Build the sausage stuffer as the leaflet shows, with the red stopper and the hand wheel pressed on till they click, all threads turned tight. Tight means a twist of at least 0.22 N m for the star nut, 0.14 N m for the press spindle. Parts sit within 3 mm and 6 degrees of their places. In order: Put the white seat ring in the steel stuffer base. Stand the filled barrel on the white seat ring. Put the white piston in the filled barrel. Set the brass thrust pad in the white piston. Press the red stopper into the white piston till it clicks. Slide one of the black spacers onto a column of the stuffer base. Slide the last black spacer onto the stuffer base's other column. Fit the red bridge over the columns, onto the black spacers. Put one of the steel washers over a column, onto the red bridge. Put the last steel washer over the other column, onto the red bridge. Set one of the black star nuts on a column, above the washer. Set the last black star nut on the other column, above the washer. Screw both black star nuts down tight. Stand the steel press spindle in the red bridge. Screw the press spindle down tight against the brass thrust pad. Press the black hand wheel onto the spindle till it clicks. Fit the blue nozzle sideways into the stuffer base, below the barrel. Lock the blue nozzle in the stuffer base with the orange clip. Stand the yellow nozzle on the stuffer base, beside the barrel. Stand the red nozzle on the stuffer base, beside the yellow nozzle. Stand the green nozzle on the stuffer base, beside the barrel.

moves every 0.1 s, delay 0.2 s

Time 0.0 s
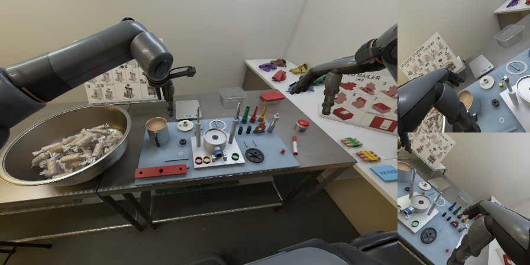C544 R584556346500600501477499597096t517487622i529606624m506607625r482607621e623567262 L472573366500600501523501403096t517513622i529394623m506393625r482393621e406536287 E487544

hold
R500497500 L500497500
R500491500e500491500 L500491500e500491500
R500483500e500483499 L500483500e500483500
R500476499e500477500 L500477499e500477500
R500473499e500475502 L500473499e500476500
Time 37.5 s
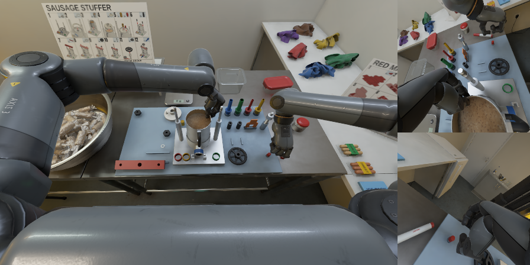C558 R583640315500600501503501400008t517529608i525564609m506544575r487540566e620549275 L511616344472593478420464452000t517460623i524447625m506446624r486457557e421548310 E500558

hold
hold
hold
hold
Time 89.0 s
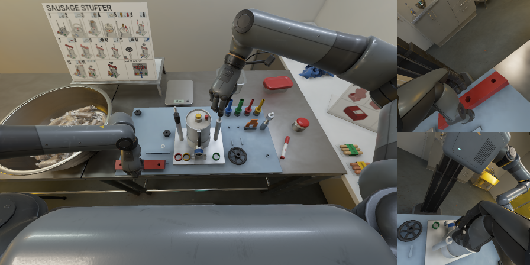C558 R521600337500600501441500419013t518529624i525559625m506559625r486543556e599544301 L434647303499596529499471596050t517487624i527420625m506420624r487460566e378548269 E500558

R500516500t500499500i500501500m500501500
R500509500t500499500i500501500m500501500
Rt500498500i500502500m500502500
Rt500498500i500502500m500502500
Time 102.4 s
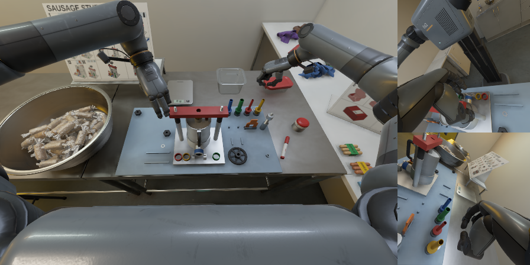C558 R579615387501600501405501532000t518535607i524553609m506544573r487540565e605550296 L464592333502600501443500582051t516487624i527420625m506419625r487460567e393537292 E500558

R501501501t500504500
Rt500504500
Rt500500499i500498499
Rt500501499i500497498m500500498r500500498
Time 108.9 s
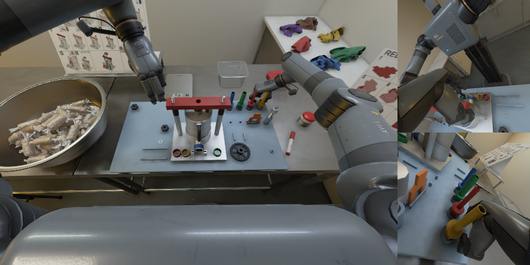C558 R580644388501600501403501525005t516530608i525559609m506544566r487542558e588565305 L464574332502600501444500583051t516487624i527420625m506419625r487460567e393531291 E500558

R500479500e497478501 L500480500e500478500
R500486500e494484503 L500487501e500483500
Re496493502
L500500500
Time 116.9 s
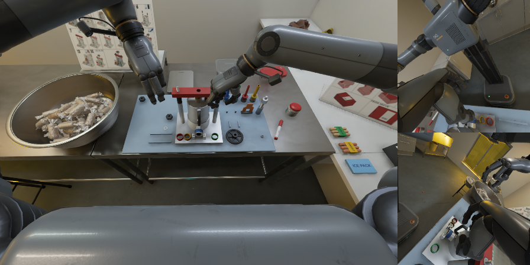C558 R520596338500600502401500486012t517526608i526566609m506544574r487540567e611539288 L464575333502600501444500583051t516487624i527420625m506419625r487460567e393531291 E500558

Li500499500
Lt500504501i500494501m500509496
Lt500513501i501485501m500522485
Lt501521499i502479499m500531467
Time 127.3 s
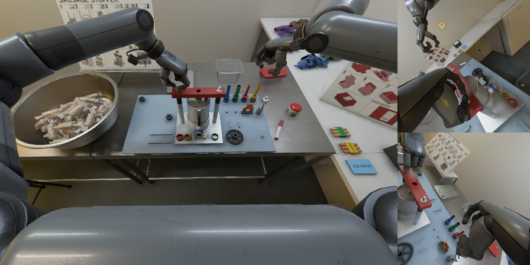C558 R561581367500600501455499589012t517526608i526566609m506544575r487540567e621529268 L479597363501600500401501510005t517471608i525442609m506456565r487458558e401541300 E500558

L500505500
L500505500
L500506500
L500505500t501496499i500503499
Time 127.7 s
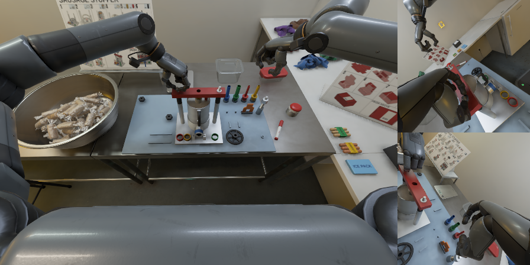C558 R561581367500600501455499589012t517526608i526566609m506544574r487540567e621529268 L479599363501600500401501510005t517471608i525442609m506456565r487458558e401542300 E500558

L500503499t500499500i500501500
L500501499t500501500i500499500
Lt500502500i500499500
L500501500t500503500i500497500
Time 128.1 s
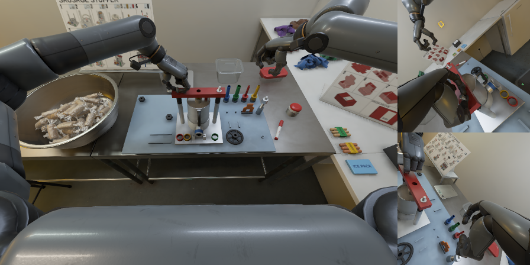C558 R561581367500600501455499589012t517526608i526566609m506544574r487540567e621529268 L479601363501600500401501510006t517471608i525442609m506456565r487458558e401543300 E500558

Lt500503500i500497500
Lt500506501i501492500m500500502r500500501
Lt500505500i501492500m500501505r500501505
L500500500i501493500m500500506r500501505
Lm500500506r500501505
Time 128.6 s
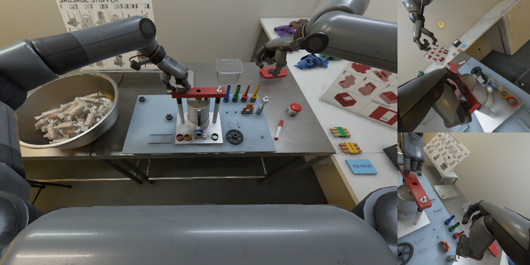C558 R561581367500600501455499589012t517526608i526566609m506544575r487540567e621529268 L479601363501600500401501510013t517475608i525436609m506456566r487458559e401543300 E500558

Lt500499500i500499500m500500506r500501505
Lt500497499i500504499m500500503r500500503
Lt500496499i499505499m500500497r500500498
Lm500500497r500500497
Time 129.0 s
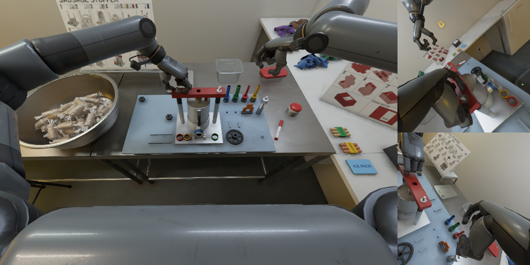C558 R561581367500600501455499589012t517526608i526566609m506544574r487540567e621529268 L479601363501600500401501510016t517477607i526432609m506457574r487460566e401543300 E500558

Lt500497500i500503499m500500497r500500497
Lt500501501i500498501m500500504r500500503
Lt500500501m500500504
L500498500
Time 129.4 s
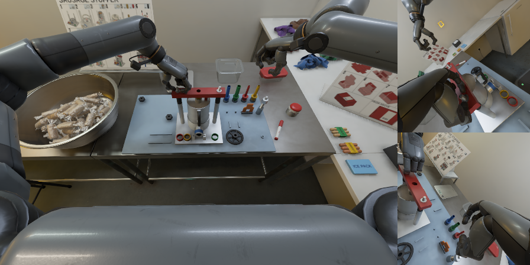C558 R561581367500600501455499589012t517526608i526566609m506544575r487540567e621529268 L479601363501600500401501510010t517473607i525437608m506456571r487460563e401543300 E500558

L500488500
L500477500
L501465498e499485498
L501460498e500481498
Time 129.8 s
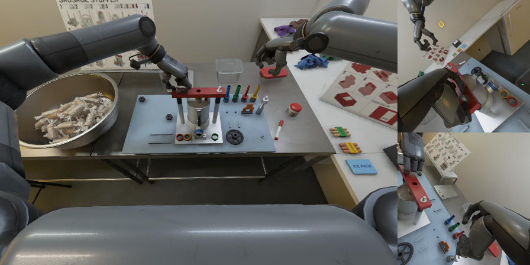C558 R561581367500600501455499589012t517526608i526566609m506544575r487540567e621529268 L479598363501600500401501510011t517473608i526434609m506456575r487460566e401541300 E500558

L494467501
L486483505
L486504505
L493520504
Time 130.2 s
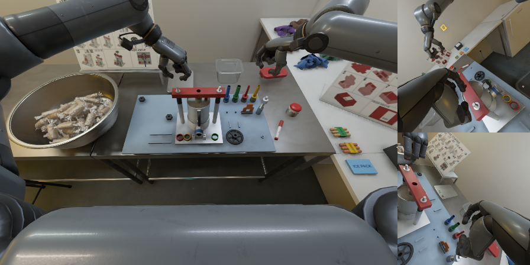C558 R561581367500600501455499589012t517526608i526566609m506544574r487540567e621529269 L478584364501600501401501510011t517473608i526434609m506456575r487460567e400536299 E500558

L503525500
L510521497
L509512496
L504504498
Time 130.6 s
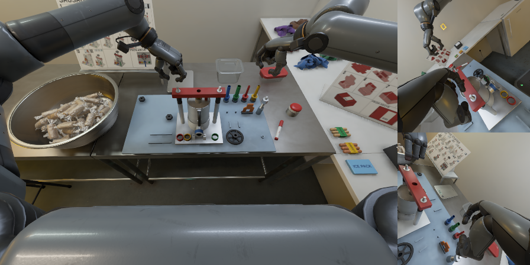C558 R561581366500600501455499589012t517526608i526566609m506544574r487540567e621529268 L477591364501600500401501510011t517473608i526434609m506456575r487460567e401540299 E500558

hold
L499500500
hold
hold
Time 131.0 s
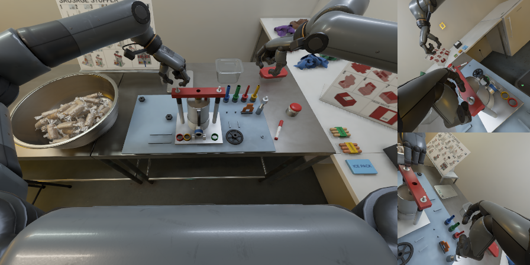C558 R561581367500600501455499589012t517526608i526566609m506544574r487540567e621529269 L478593364501600500401501510011t517473608i526434609m506456575r487460567e401540299 E500558

Lt500501501i500498502
Lt499506508i501490511m500499510
Lt499520515i502476516m500488532
Lt500530514i503468512m500458546
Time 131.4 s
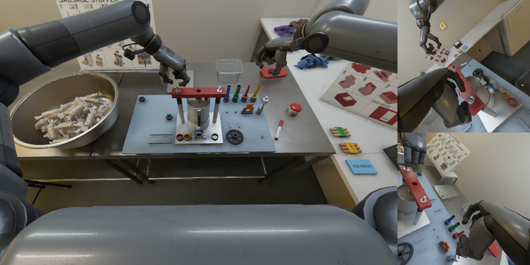C558 R561581367500600501455499589012t517526608i526566609m506544574r487540567e621529268 L478593364501600500401501510013t517474608i526433611m506456575r487460567e401540299 E500558

Lt501528507i502474503m500445537
Lt501520499m500456516
Lt500510498i501494498m500479502
Lt500506498m500487499
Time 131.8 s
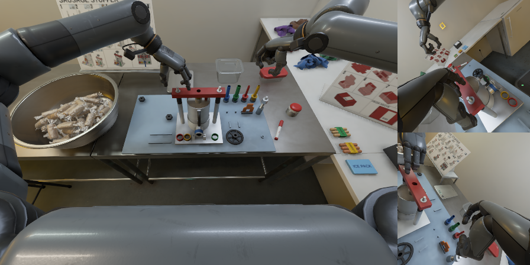C558 R561581367500600501455499589012t517526608i526566609m506544574r487540567e621529268 L478593364501600500401501510084t517505624i529398625m506412625r487460567e401540299 E500558

hold
Lt500501500
hold
hold
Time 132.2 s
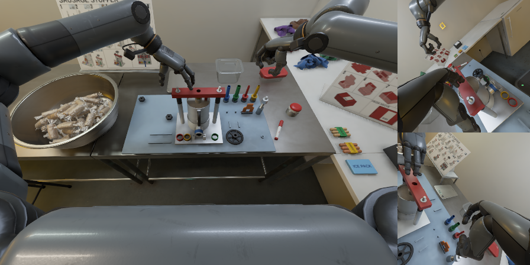C558 R561581367500600501455499589012t517526608i526566609m506544574r487540567e621529268 L478593364501600500401501510096t517513622i529394623m506394625r487460567e401540299 E500558

hold
L495498507500496500500t500498500i499506501m500503500
L489498515500491500500t500493502i499512501m500508500
L482500522500487500500t500488502i499515501m500512500e499495499
L478506526500484500500t500484501i499513500m500512500e498498498
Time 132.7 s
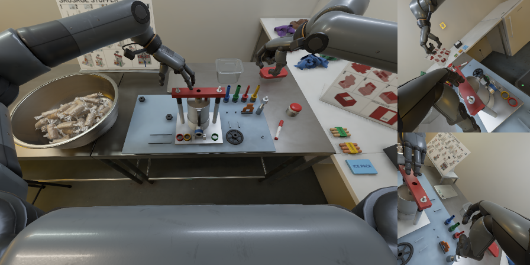C558 R561581367500600501455499589012t517526608i526566609m506544574r487540567e621529268 L477593365501600500400501508096t517512622i529396624m506394624r487460567e400540299 E500558

L477516524500482500500t500487500i499513500m500512500
L478528518500481501500t500490499i499511500m500512500
L482536509501481501500t500489500i499505500m500512500
L486539503501481500500t500494500i500503500m500505500
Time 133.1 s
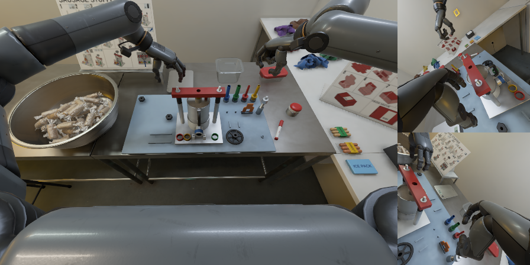C558 R561581367500600501455499589012t517526608i526566609m506544574r487540567e621529268 L468597376501600500402501482065t517495624i527416625m506410624r487460567e399541298 E500558

L488540498500481500500t500495500i500502500m500505500e489504489
L490541495500481500500t499500500i500501500m500501500
L492540492501481500500t500496500i500503500m500503500r500500499
L494541489501481500500t499500500i500501500m500501500r500501500
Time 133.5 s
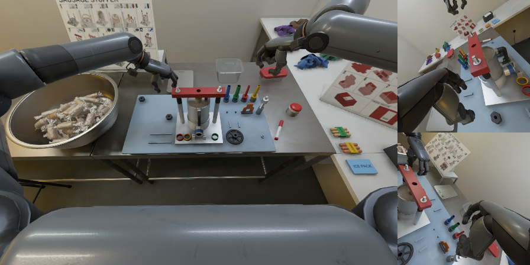C558 R561581367500600501455499589012t517526608i526566609m506544574r487540567e621529268 L462612377500600500409500458051t517487624i527421625m506418624r487460567e396543295 E500558

L495541489500482500500t500496500i500502500m500502500r500500499
L497541491500482500500t500499500i500499500m500501500r500500501
L500540493500482500500
L501538495501483500500t500501500
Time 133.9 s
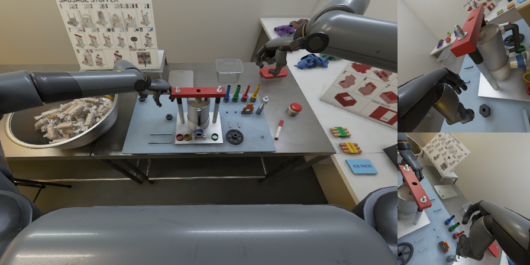C558 R561581367500600501455499589012t517526608i526566609m506544574r487540567e621529269 L459631374500600500427500432046t517485624i526423625m506421625r487460566e392548292 E500558

L500531498501486500500
L500522500501490500500
L500511501500494500500
hold
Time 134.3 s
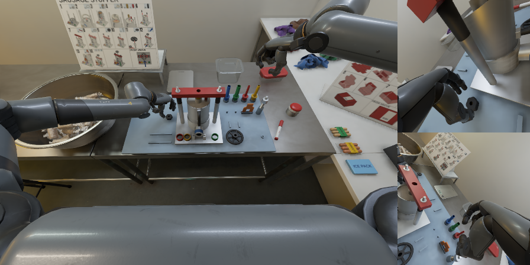C558 R561581367500600501455499589012t517526608i526566609m506544575r487540567e621529268 L459646372500600500444500417047t517485624i526422625m506421624r487460567e392560290 E500558

hold
hold
L500506499
L500513499501500500500t500497500i500503500m500503500
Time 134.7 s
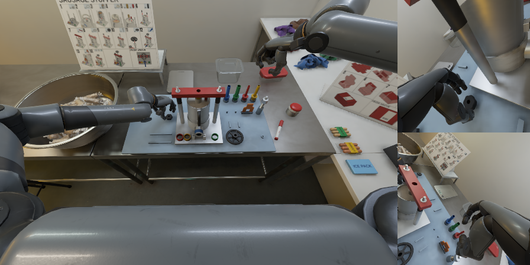C558 R561581367500600501455499589012t517526608i526566609m506544574r487540567e621529268 L459648372500600500446500416047t517485624i526422625m506421624r487460567e393561290 E500558

L500516499501501500500t500495500i500505500m500505500
L500513500m500505500
L500508500t500496500i500505500m500505500
Lt500496500i500505500m500505500
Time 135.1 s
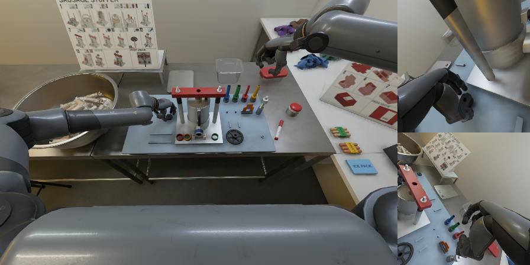C558 R561581367500600501455499589012t517526608i526566609m506544574r487540567e621529268 L459653372500600501446501416039t517481624i526426625m506426624r487460567e394565290 E500558

Lt500496500i500505500m500505500
Lt500496500i500505500m500505500
Lt500501500i500505500m500500499
Lt500497499i500501499m500501499
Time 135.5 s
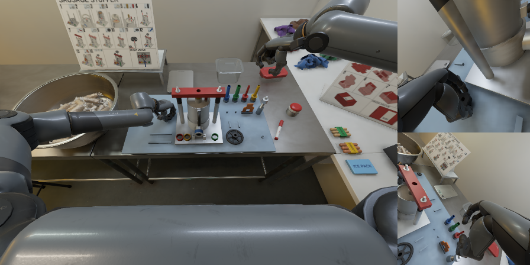C558 R561581367500600501455499589012t517526608i526566609m506544574r487540567e621529268 L459654372500600501446501416031t517478624i526431625m506431625r487460567e394566290 E500558

Lt501490498i500503499m500504499r500500498
Lt501485497i500504499m500506499r500500497
Lt501487498
Li500506499m500507498r500500497
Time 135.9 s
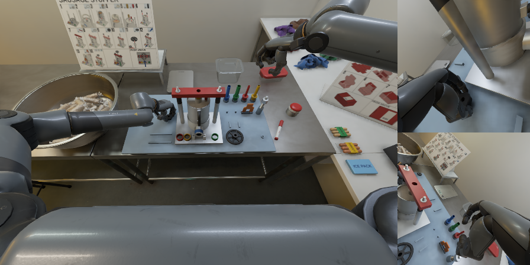C558 R561581367500600501455499589012t517526608i526566609m506544574r487540567e621529268 L459654372500600501446501416029t517477623i525432624m506431625r487460565e394566289 E500558

Lr500500497
Lr500500497
L500498500t501487497i500506498r500500497
L502489502r500500497
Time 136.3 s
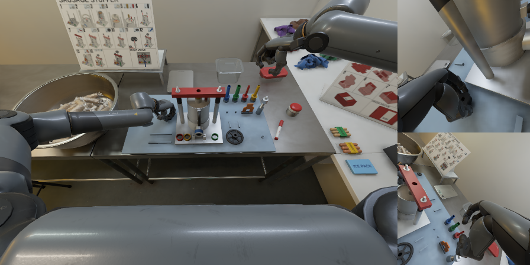C558 R561581367500600501455499589012t517526608i526566609m506544575r487540567e621529268 L459654372500600501446501416029t517477624i525432625m506431625r487460562e394566290 E500558

L505478506m500507498e499484504
L510466512t501486497i500507499m500508497r500499498e503477510
L516458517500501500500r500499498
L521453519t501485496
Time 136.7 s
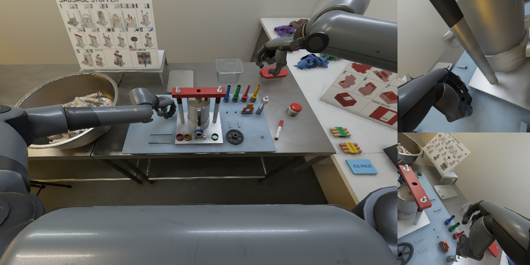C558 R561581367500600501455499589012t517526608i526566609m506544574r487540567e621529268 L461646374500600501446501416028t517476624i525432624m506431625r487459559e394560292 E500558

L523452518500501500500m500508497r500499499
L525452516500501501500t501484496i499508498
L527452512m500509497r500499499
L529452508500501500500e513477511
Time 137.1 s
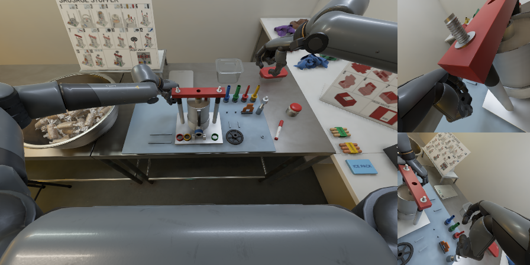C558 R561581367500600501455499589012t517526608i526566609m506544574r487540567e621529268 L471626382500600501444501417028t517476623i525432625m506431624r487458557e399551298 E500558

L530454503
L533456497500501500500
L536459492500501500500
L539463486500501500500
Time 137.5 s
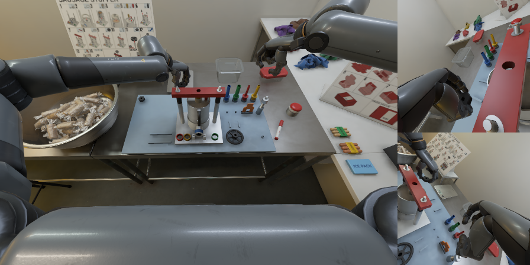C558 R561581367500600501455499589012t517526608i526566609m506544574r487540567e621529268 L484605383500600501443501418028t517476623i525432625m506432624r486457556e404542302 E500558

L541467482500501500500e517484509
L543473478500501500500
L543479475500501500500
L544485472500501500500
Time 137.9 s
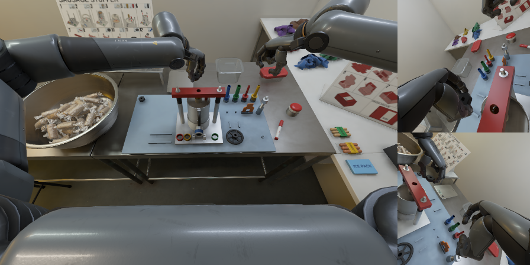C558 R561581367500600501455499589012t517526608i526566609m506544574r487540567e621529268 L501591376500600501442501418028t517476623i525432625m506432624r486457556e411536306 E500558

L542490473
L533497478500501500500e518497507
L523502484e514497505
L511503492
